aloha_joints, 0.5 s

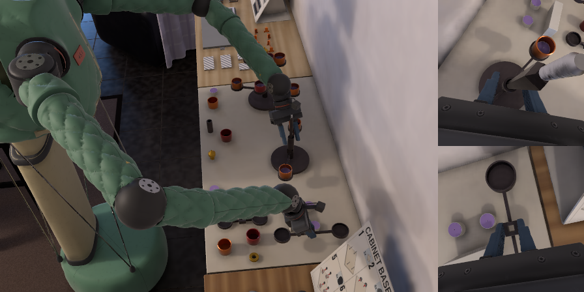R joints 86 57 -120 89 -118 36 52, 879 -493 71, 44 -1 -90, -1 -100 0, 24. L joints 72 23 -94 83 -96 42 -18, 873 -119 121, 15 -56 -81, -97 -26 0, 41. Torso joints 848. Base. Camera 633 -1355 1397, -2 70 -72, 100 -6 -8
[1.251, 0.393, -1.645, 1.443, -1.677, 0.725, -0.319, 0.37, 1.496, 1.001, -2.089, 1.548, -2.060, 0.626, 0.906, 0.22, 0.848, 0.000, 0.000, 0.000]

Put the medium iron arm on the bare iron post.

[1.259, 0.425, -1.643, 1.478, -1.679, 0.730, -0.313, 0.37, 1.578, 0.948, -2.054, 1.711, -2.146, 0.840, 1.168, 0.01, 0.850, 0.000, 0.000, 0.000]
